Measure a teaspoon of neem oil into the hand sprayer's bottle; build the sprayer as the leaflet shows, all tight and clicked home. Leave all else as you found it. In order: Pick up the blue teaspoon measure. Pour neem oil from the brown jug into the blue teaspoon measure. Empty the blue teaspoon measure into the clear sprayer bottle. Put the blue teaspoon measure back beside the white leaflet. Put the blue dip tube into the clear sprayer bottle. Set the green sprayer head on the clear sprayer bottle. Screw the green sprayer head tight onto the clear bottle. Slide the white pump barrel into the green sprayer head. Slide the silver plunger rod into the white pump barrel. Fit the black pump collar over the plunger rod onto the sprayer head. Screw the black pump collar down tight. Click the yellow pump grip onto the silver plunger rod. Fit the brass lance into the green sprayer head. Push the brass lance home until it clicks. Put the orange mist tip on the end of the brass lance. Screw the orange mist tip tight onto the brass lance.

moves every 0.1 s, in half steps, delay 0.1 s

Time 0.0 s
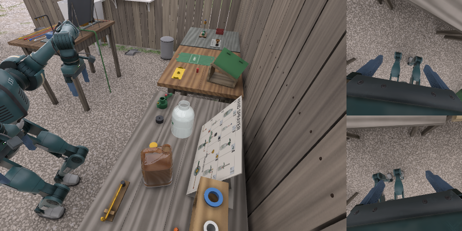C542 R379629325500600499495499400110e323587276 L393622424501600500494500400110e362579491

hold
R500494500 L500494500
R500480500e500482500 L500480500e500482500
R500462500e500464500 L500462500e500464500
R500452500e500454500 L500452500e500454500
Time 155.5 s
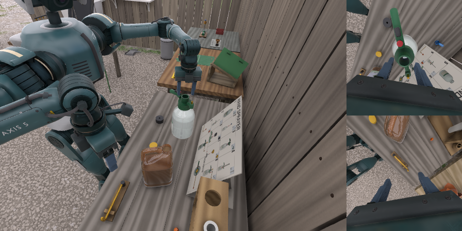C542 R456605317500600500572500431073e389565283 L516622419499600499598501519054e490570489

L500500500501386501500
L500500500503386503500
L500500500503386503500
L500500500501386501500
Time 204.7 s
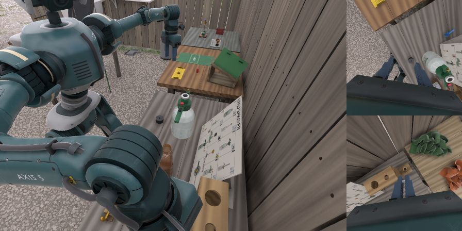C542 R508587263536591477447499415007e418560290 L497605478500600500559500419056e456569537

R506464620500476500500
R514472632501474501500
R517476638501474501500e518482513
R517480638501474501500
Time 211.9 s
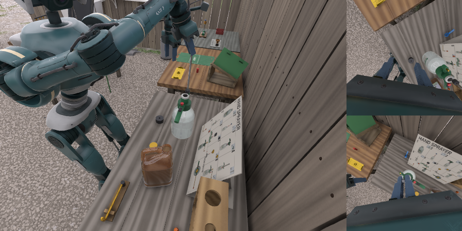C542 R518572420537591519545500411007e458545349 L497605478500600500559500419056e456569537

R490504496501500499500
R491502495
R493504496
R494506497
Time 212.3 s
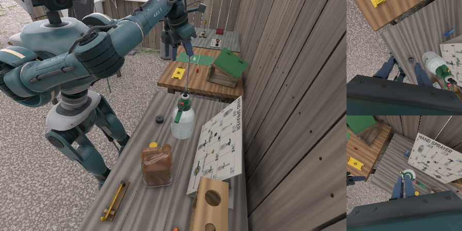C542 R516573419538591519545500411007e458545347 L497605478500600500559500419056e456569537

R496508499
R499508499
R500510500
R499512501
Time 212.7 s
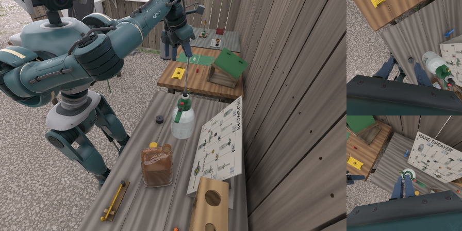C542 R515574418538591519545500411007e458546345 L497605478500600500559500419056e456569537

R500512500
R500510500
R500510500
R500508500
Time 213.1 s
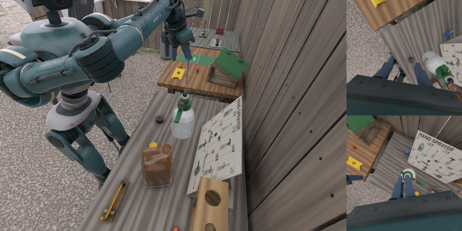C542 R515577419538591519545500411007e458547345 L497605478500600500559500419056e456569537

R500506500
hold
hold
hold
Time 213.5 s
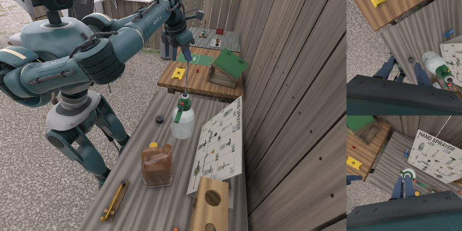C542 R515578419538591519545500411007e458548345 L497605478500600500559500419056e456569537

hold
R500508500
R500518500
R500534500
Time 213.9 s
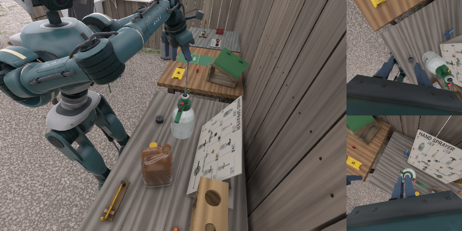C542 R515578419538590519545500411007e458548344 L497605478500600500559500419056e456569537

R500546500e502516489
R500560500
R500568500
R500574500
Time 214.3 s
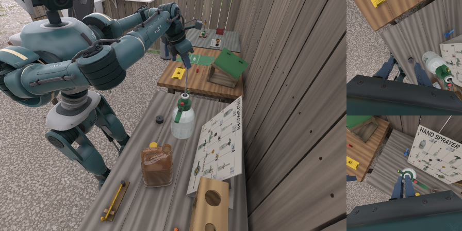C542 R515587419538590519545500411007e459552343 L497605478500600500559500419056e456569537

R501574499
R501572499
R499570499499502501500e504528496
R499564499e503524497
